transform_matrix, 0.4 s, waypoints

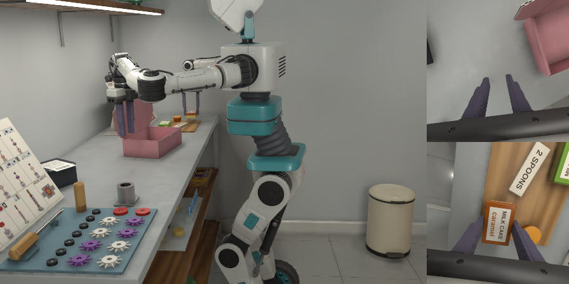R 511 -525 61, 0 0 -100, 96 26 0, 58. L 476 264 144, 0 0 -100, -26 -96 0, 35. Base. Camera -322 1683 512, 30 -92 -25, -95 -30 -3
right matrix: -0.265 0.964 0.004 0.511 0.964 0.265 0.001 -0.525 0.000 0.004 -1.000 0.061; gripper: 0.058
left matrix: 0.964 -0.264 -0.002 0.476 -0.264 -0.964 0.002 0.264 -0.002 -0.001 -1.000 0.144; gripper: 0.035
base: 0.000 0.000 0.000

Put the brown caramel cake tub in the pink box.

right matrix: -0.264 0.964 0.002 0.511 0.964 0.264 0.001 -0.525 0.001 0.002 -1.000 0.094; gripper: 0.055
left matrix: 0.964 -0.264 -0.002 0.476 -0.264 -0.964 0.001 0.264 -0.002 -0.001 -1.000 0.144
